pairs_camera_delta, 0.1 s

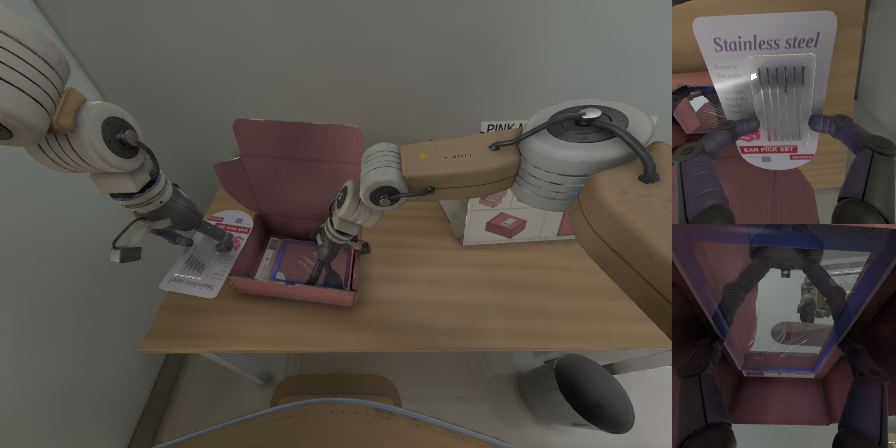R -59 96 557, -42 55 72, -13 75 -65, 119, tips 0 -72 146, 0 64 147. L -241 43 426, 2 54 84, -98 -13 11, 47, tips 0 32 131, 0 -31 132. Base. Head 0 49. Camera 503, 0 -65 -76

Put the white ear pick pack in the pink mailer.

R: position x=+0 y=+1 z=+1 rotation rx=+0.2 ry=+0.2 rz=+0.0 grip=-1 thumb thumb_x=+0 thumb_y=-2 thumb_z=+0 index index_x=+0 index_y=+1 index_z=+1 | L: position x=+0 y=+0 z=+0 grip=-15 thumb thumb_x=+0 thumb_y=-9 thumb_z=-4 index index_x=+0 index_y=+14 index_z=-5 | base forward=+0 left=+0 turn_left=+0.0 | head pan=+0.1 tilt=+0.0
